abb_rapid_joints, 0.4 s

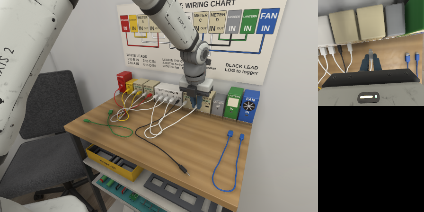R joints 56 35 96 5 35 -14, 417 -510 70, 18 -18 -97, -72 -70 -1, 12. Torso joints 426. Base. Camera -108 -260 398, 85 -16 -50, -21 -98 -5
MoveAbsJ [56.0,35.4,95.6,5.0,34.6,-13.8], vmax, fine, tool0;
g_MoveTo 11.8;
Set_torso [425.8];
Set_base [0.0,0.0,0.0];

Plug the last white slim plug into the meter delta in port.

MoveAbsJ [55.8,39.1,92.4,6.8,33.9,-18.4], vmax, fine, tool0;
g_MoveTo 0.0;
Set_base [0.0,-0.1,0.0];
